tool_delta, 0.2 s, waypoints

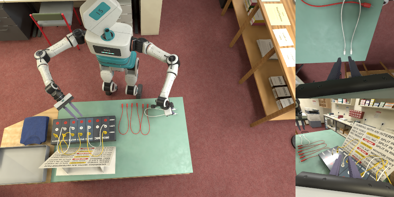R -446 1307 379, 63 48 -61, -69 0 -72, 26. L 219 1401 460, 39 92 7, -19 0 98, 29. Base. Camera 1507, 2 93 37, 100 -2 0

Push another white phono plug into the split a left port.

R500500500500500500500 L487499520501490503500 B500500500
